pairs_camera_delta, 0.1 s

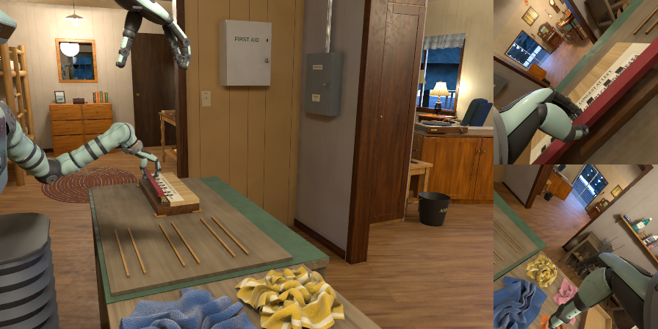R -153 -166 642, -1 97 23, 91 -8 40, 81, tips 13 -10 103, 18 89 104, 3 90 105. L -375 48 1542, -1 97 22, -92 8 -39, 15, tips 12 -25 104, 17 -52 106, 3 -53 105. Base. Camera 506, 1 -97 -23

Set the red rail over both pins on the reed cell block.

R: position x=-1 y=+0 z=+0 | L: position x=+2 y=+1 z=+1 rotation rx=+0.3 ry=+0.0 rz=-0.3 grip=-15 thumb thumb_x=+2 thumb_y=-18 thumb_z=-6 index index_x=+0 index_y=+13 index_z=-4 middle middle_x=+0 middle_y=+6 middle_z=-2 | base forward=+0 left=+0 turn_left=+0.0
